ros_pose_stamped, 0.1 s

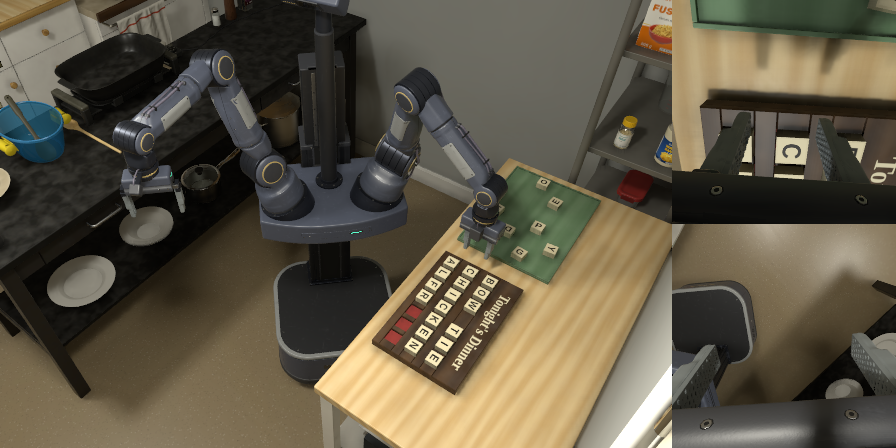R 312 -465 298, 0 0 -100, 0 -100 0, 110. L 369 373 80, 1 0 -100, 71 70 0, 54. Base. Camera 1422 -132 1338, -69 7 -72, 12 99 -2
right_pose: {position: {x: 0.3115, y: -0.4654, z: 0.2985}, orientation: {x: -1.000, y: 0.000, z: 0.001, w: 0.001}}
right_gripper: {position: 0.1100}
left_pose: {position: {x: 0.3686, y: 0.3732, z: 0.0804}, orientation: {x: 0.385, y: 0.923, z: 0.000, w: 0.003}}
left_gripper: {position: 0.0539}
base: {forward: 0.0000, left: 0.0000, turn_left: 0.000}

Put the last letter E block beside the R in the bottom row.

right_pose: {position: {x: 0.3115, y: -0.4653, z: 0.2985}, orientation: {x: -1.000, y: 0.000, z: 0.001, w: 0.001}}
left_pose: {position: {x: 0.3345, y: 0.4273, z: 0.0800}, orientation: {x: 0.392, y: 0.920, z: 0.000, w: 0.002}}
